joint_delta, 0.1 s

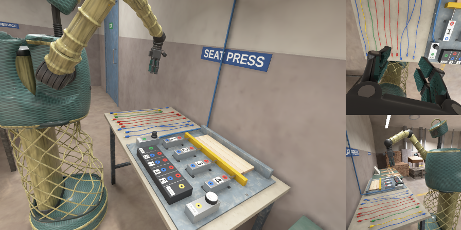R joints 148 15 46 105 -30 -69 51, 614 26 462, -11 0 -99, 2 -100 0, 64. Torso joints 716. Base. Camera 366 -1216 649, 31 87 -38, 95 -29 12

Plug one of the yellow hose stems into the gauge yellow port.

R452478520495529489503479 B500500500
